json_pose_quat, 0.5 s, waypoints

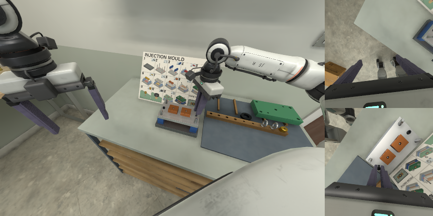R 405 -326 122, 0 1 -100, 98 -18 0, 12. L 436 115 224, 0 0 -100, 0 -100 0, 128. Base. Camera 145 -32 488, 65 -28 -70, -39 -92 0
{"right": {"position": [0.405, -0.326, 0.122], "rotation": [0.004, -0.768, -0.641, -0.001], "gripper": 0.012}, "left": {"position": [0.436, 0.115, 0.224], "rotation": [0.000, 1.000, 0.001, 0.000], "gripper": 0.128}, "base": [0.000, 0.000, 0.000]}

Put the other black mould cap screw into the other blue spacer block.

{"right": {"position": [0.405, -0.326, 0.100], "rotation": [0.003, -0.768, -0.641, -0.002], "gripper": 0.000}, "left": {"position": [0.436, 0.115, 0.223]}}
